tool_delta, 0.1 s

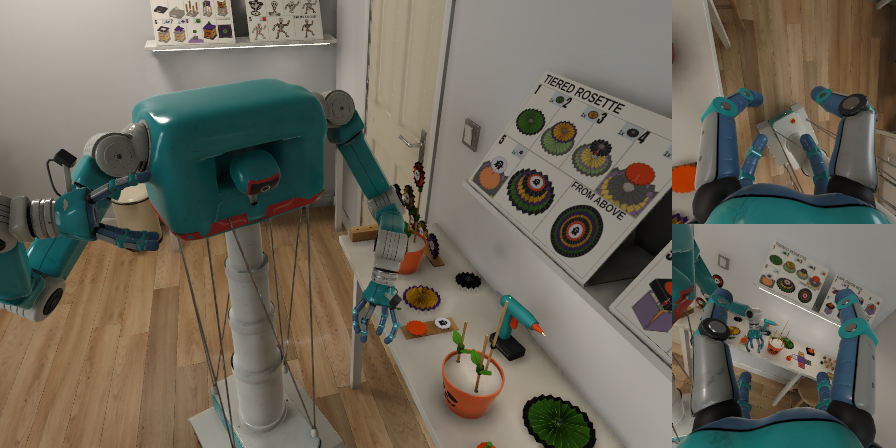R -296 376 653, 94 7 34, 29 37 -88, 126, tips 0 -73 123, 72 0 123, 0 72 123, -72 0 123. L 95 808 819, -18 88 -43, -49 -46 -74, 70, tips 0 46 123, 38 0 124, 0 -38 124, -38 0 124. Base. Camera 953, 1 52 85, 100 -1 0

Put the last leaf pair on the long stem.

R500500500500500500500 L464469496488508497479t500489500i487500500m500513500r513500500 B500500500
